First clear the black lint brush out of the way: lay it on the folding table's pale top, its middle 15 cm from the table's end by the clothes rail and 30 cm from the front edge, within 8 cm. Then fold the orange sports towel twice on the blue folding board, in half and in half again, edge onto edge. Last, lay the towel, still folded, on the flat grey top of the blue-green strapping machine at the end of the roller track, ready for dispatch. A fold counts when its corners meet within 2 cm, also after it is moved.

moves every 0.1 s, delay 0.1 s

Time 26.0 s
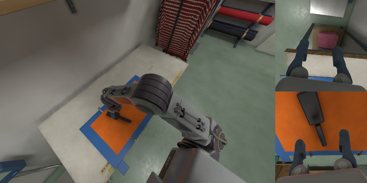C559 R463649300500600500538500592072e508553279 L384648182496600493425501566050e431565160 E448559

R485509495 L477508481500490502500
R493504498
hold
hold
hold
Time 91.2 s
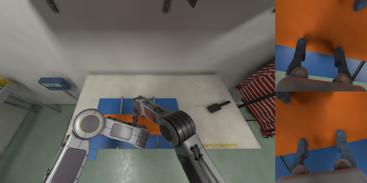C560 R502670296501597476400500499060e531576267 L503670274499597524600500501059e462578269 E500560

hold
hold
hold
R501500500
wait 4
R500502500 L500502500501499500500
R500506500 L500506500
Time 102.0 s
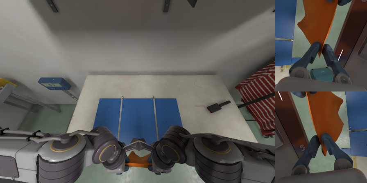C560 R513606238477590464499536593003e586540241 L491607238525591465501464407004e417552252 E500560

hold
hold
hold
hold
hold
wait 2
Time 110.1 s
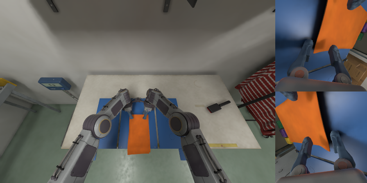C560 R513668301476584450499551586043e547588273 L490668300526583451502449414043e459592271 E500560

R520484508517500500500 L480483509518500501500
R527479507519500500500e535457495 L473480508520500500500
R534476503519499499500 L469478507522500501500e446458495
R544473495516499496500 L468480503523500504500
R551472487511499494503 L469483499524500506503
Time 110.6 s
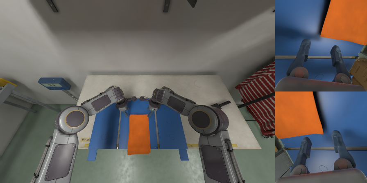C560 R525659303477595477499524597044e562569271 L478660304523595480502479402044e438575270 E500560

R556472481508499492503 L469486495524499507500
R557472478507499492500 L468487494525499508500
R557473477507499492500 L468487493525499508500
R557473477507499492500e530467466 L469487493524499508500
R556474478507499492500 L469487493524499508500
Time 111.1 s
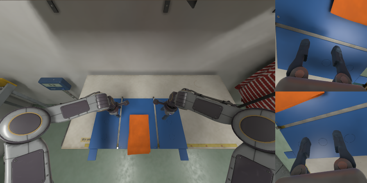C560 R550647295488599490499510599047e576552259 L464654302512598517504516401047e423564262 E500560

R554475479506499492500 L470488494523499508500
R549477480505499492500 L472489494521499507500
R543480483504500493500 L476490495518499506500
R536483486504500494500 L480491496515499505500
R527487490 L485493498511500504500
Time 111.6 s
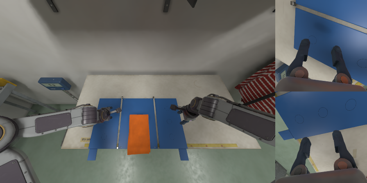C560 R568638288496600498499502600047e585542244 L454649299502590543502543410047e415559255 E500560

R517493494501500497500 L491496499507500503500
hold
hold
hold
hold
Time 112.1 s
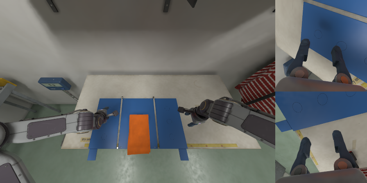C560 R574635286500600500498500600047e586540242 L451648299499586550501550414047e414558254 E500560

B498499500
B491499500
B480500500
B468500500
B458500500
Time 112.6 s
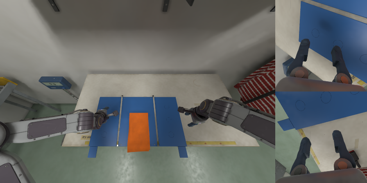C560 R573638277500600500500500600047e585543234 L450651291500586550500550414047e413561249 E500560

B449499500
R500500499 B442499500
B438499500
B436500500
B435500500
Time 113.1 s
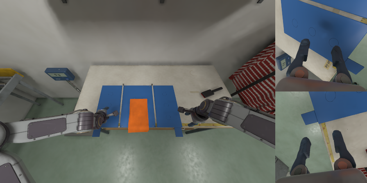C560 R573634275500600500501500600047e584539230 L450646290500586550499550414047e413556247 E500560

B437499500
B441499500
B448499500
B456500500
B466500500
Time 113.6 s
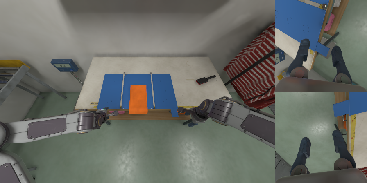C560 R571638278500600500501500600047e582543235 L449650293501586550499550414047e411560252 E500560

B477500500
B488500500
hold
hold
hold
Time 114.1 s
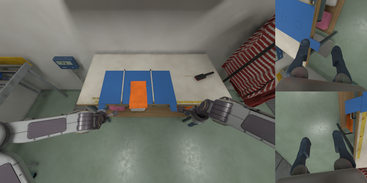C560 R572635276500600500500500600047e584540231 L449648290500586550499550414047e412558247 E500560

hold
hold
hold
R492506504506499501500 L505504502504501500500
R484513508513498501500 L511508503509502499503
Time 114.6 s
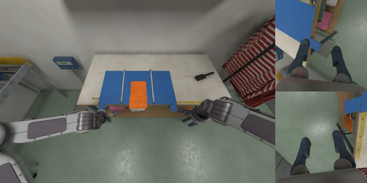C560 R572636276500600501500499600047e584540230 L450648290500586551499551414047e412558247 E500560

R474520512521497502500 L517513505515503499503
R468524514527497503503 L521516506519503498504
R463526516531497504500 L524518507521504498500
R459527517533496504505 L526519507523505497500
R458528518534496504500 L527520508524505497500
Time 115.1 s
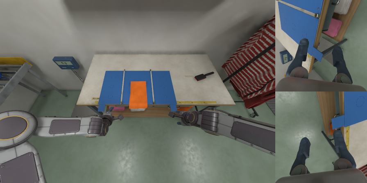C560 R558646282495592538496462592052e585546237 L458655293505570571497572430051e420567255 E500560

R457528517535496504500 L527520507524505497503
R457528517535496505500 L527520507524504498500
R456527516535495505504 L527519506525504498500
R457528515535496504500 L528519506525504498500
R461528515535497503500 L528519506525505497504
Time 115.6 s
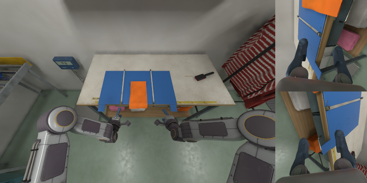C560 R538660291486558580494419558056e575566256 L471665297513537592496593463055e438582263 E500560

R461527515535498503500 L528519506524505497500
R457525515535496504504 L528519506524506498500
R454525514535495505500 L528519505524505498500
R454525512534494505500 L528518504524505498503
R459523510532495504500 L526517503522504498500
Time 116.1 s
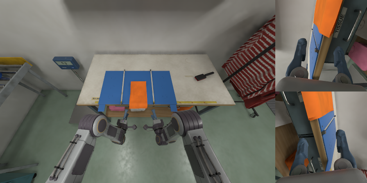C560 R521671298479512597497401512060e540596261 L483673299520503598497600498061e457603261 E500560

R463521508528496503500 L523515503519504498500
R471517506523497503500 L518512503515503498500
R477513504518498502503 L515509502512503498500
R486508502511499501503 L509506501
L505503500504501500500
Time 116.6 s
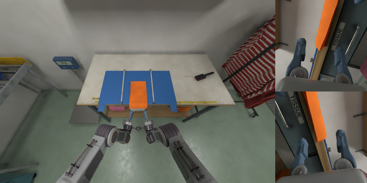C560 R511677300476484596500401484063e534617253 L489677300524484596500599516061e464618253 E500560

hold
hold
hold
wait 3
R501501508504500500496 L499501508503500500497
R502502516507500501494 L498502516507500500496
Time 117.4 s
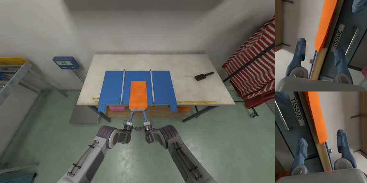C560 R511677301476482595500402482063e534619252 L489677301524482595500598518061e464619252 E500560

R503501523509500501500 L499501522509500500500
R502500524509500500495 L499499523508500500497
R501499522507500500500 L499498521507500500500
R500497518505500500500 L499497518505500500500
R500494511 L500495512
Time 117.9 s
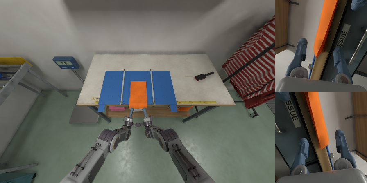C560 R511677310476471593500405470056e537627248 L489677310524471593500595530056e464626248 E500560

R501491505 L500492506
R500490501500500500497 L500490502500500500497
R500490500500500500492 L500490500500500500492
R499492499499500500500 L500491498499500500500
R500492497498500500491 L500492497498500500491
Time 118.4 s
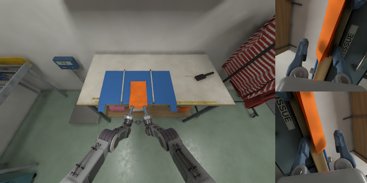C560 R512674311476470592500405470048e536623251 L489674311524470592500595530048e465622250 E500560

R500492498495500500500 L499493498495500500500
R500492499492500500500 L500492499492500500500
R500494500
hold
L500499500
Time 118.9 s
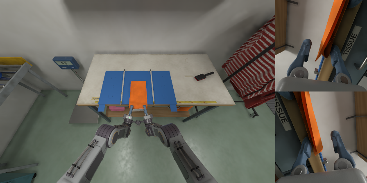C560 R512671311476478595500403477040e535615255 L489671311524478594500597523040e464615254 E500560

hold
hold
hold
hold
hold
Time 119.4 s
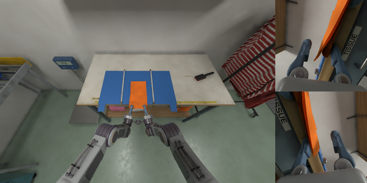C560 R512671310476478595500403477040e535615255 L489671311524478594500597523040e464615254 E500560

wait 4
R500499501497500500484 L500499500498500500484
R500498501495499499470 L501498501496500500470
R500499502494499499500 L501499502494500500500
R500501504494500500469 L501502503494500500469
R500505504494500500500 L500505504494500500500
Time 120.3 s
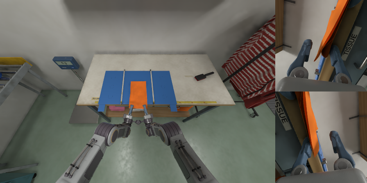C560 R512671311476484596500401483024e536612256 L489670311524483596500599517026e464612256 E500560

R500506504495500500500 L500506503494500500500
R500506503495500500500 L500505503495500500500
R500504501496500500500 L500504502496500500500
L500503501498500500497
hold
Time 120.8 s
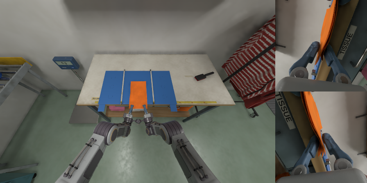C560 R512673312476490596500401490005e537611257 L489673312524490596500599511003e464611256 E500560

L500501500499500500505
R500500500500500500495 L500500500500500500495
hold
hold
hold
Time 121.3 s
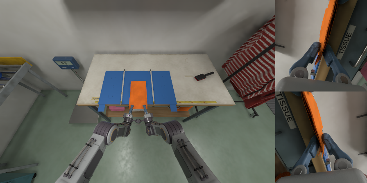C560 R512673312476490596500401490003e537611257 L489673312524490596500599510003e464611256 E500560

hold
hold
hold
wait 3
R500490503497500500500 L500489502497500500500
R501479506494500500500 L500478505493500500500
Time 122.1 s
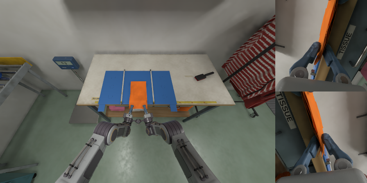C560 R512671312476492597500400492003e537610257 L489671312524492597500600508003e464610256 E500560

R501465510490500500500 L499465509490500500500
R501456512488500500500 L499456512488500500500
R500449512486500500500e527436511 L500449512486500500500
R500446512486500500500 L500445512485500500500
R499444512486500501500 L501444512485500500500e477430498
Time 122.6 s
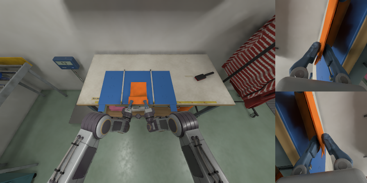C560 R512652317477510597500401511003e545587263 L489652317524510596500599489003e460585261 E500560

R498443511486499501500 L500443512486500500500
R497442511485499501500 L500443511486500500500
R498441511486499500500 L500442511486501500500
R500440511487499500500 L501442509486500499500
R501440509487499500500 L500443508486500500500
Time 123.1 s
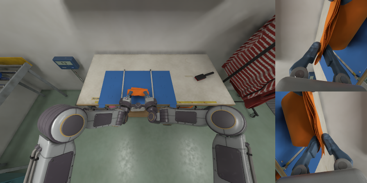C560 R511628322476530592500405531003e571573259 L489627322524530592500595469003e449559256 E500560

R502442506488500500500 L500445505488500500500e478459474
R502447503490500500500 L500448503490500500500e481465475
R502456500492501500500 L500455501492500500500e485473478
R502465499493501500500 L500464500494500500500
R501478499 L500477499496500500500
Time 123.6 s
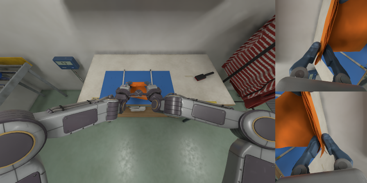C560 R512609322475541588500409542003e577563254 L489609322524541588500591457003e442544246 E500560

hold
hold
hold
hold
hold
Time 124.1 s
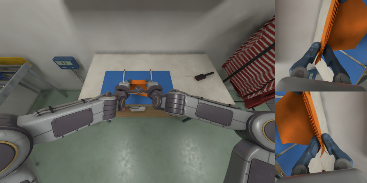C560 R512606322476543587500410544003e577561253 L489606322524543587500590456003e441543244 E500560

hold
R499501501 L500501501
hold
hold
hold
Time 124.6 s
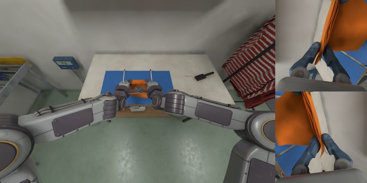C560 R511606323476543587500410544003e576562253 L489606322524543587500590456003e441543244 E500560

hold
hold
hold
hold
hold
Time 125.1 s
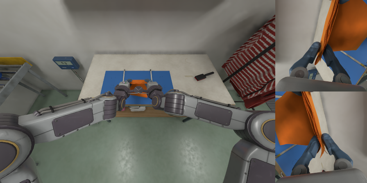C560 R512606323476543587500410544003e576562253 L489606322524543587500590456003e441543244 E500560

hold
hold
hold
hold
hold
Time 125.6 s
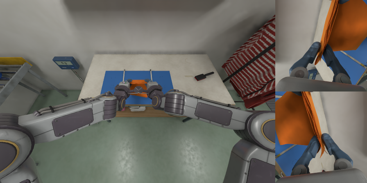C560 R512606323476543587500410544003e576562253 L489606322524543587500590456003e441543244 E500560

hold
B501500501
B503502504
B507506509
B511509515
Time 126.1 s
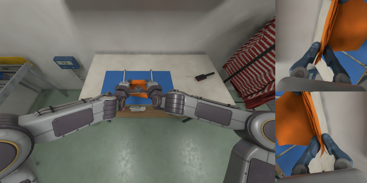C560 R510606323475543587500410544003e575562255 L487606323523543587500590456003e440543245 E500560

B515512520
B518515525
B522519531
B525522536
B528525541
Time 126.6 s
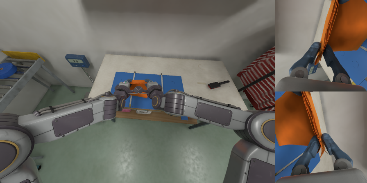C560 R501603336473543586499410544003e571558266 L479602335521543588502590456003e436539254 E500560

B532528545
B535531549
B538533554
B540536558
B542539561
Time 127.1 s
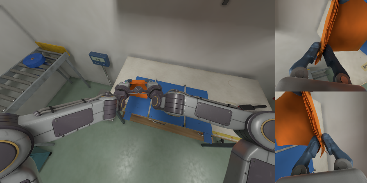C560 R502607332471543586498410544003e570562267 L480606331519543588502590456003e436543251 E500560

B544541565
B546542568
B548544571
B550546573
B552548575
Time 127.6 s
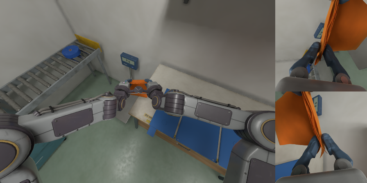C560 R494605338469543585497410544003e568560269 L471605336517543589504590456003e434541253 E500560

B553549576
B553550578
B553550579
B554550579
L500500500 B554550579
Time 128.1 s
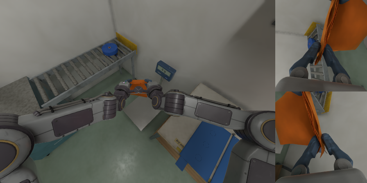C560 R492609337467543584496410544003e568564270 L469608334515543589505590456003e434545250 E500560

B554551580
B553551579
B553550578
B552548577
B551547575
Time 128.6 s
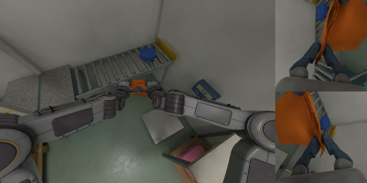C560 R503607331472543586498410544003e571562264 L480607329520543588502590456003e436543249 E500560

B550546573
B548545570
B546543567
B545540565
B543538562
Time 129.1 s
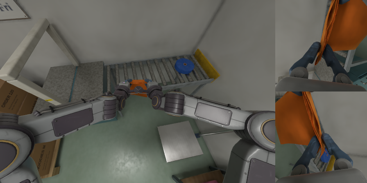C559 R501604334472543586498410544003e569559268 L478604333520543588502590456003e434541253 E500560

B540536558
B537533553
B534530549
B531528545
B528525541
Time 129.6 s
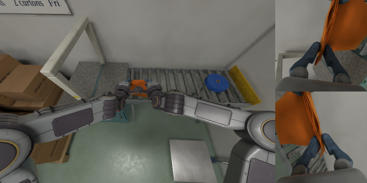C560 R505607330473543586499410544003e572562262 L482607329521543588501590456003e437544249 E500560

B525522536
B522518530
B518515525
B514512520
B511509515
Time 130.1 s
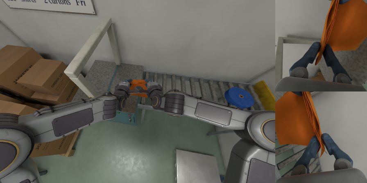C560 R508607330475543587500410544003e575562261 L486607330523543587501590456003e440544250 E500560

B507505509
hold
hold
hold
hold
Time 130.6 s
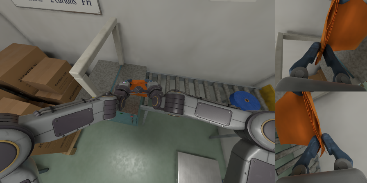C560 R513608328477543587501410544003e577563259 L490607328525543587500590456003e442544251 E500560

hold
hold
hold
hold
hold
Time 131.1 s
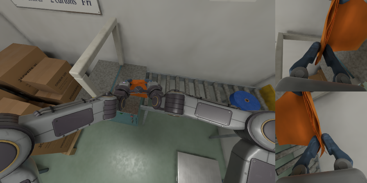C560 R513608328477543587501410544003e577563259 L490607329525543587500590456003e442544251 E500560

hold
hold
hold
hold
hold
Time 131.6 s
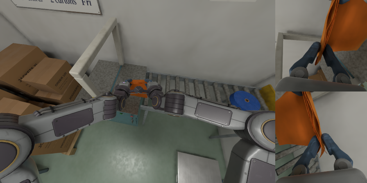C560 R513608328477543587501410544003e577563259 L490607329525543587500590456003e442544251 E500560

hold
R500509506501500500500 L500509505501500500500
R500519512502500500500 L500519512502500500500
R500529518503500500500 L500530518503500500500
R500535522503500500500 L499535522504500500500
R500538523504500500500 L499539523504500500500
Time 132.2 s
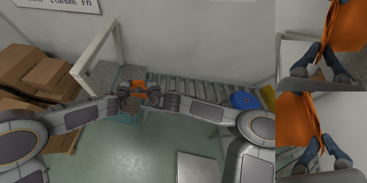C560 R512617335477540589501409541003e575568261 L490617335525540588499591459003e444550256 E500560

R500538523504500500500e492527511 L499539523504500500500
R501534520504500500500 L499534520
R501527516 L499528516502500499500
R500517510502499500500 L500517510502500499500
L500509505
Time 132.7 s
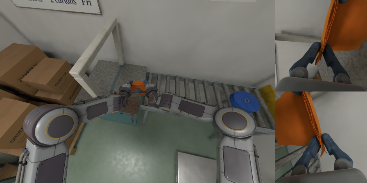C560 R513629342477537590501407538003e572577265 L490629342525537590500593462003e448562263 E500560

hold
hold
hold
hold
hold
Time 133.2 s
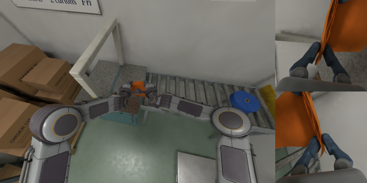C560 R513630342476536590500407537003e571577265 L490630342525536590500593463003e448563264 E500560

L500499500
R501499500
hold
hold
hold
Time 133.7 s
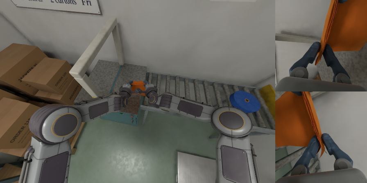C560 R513630342476536590500407537003e572577265 L490630342525536590500593463003e448563264 E500560

hold
hold
B501499501
B506494508
R500500500 B513486518
L501499501 B521478529
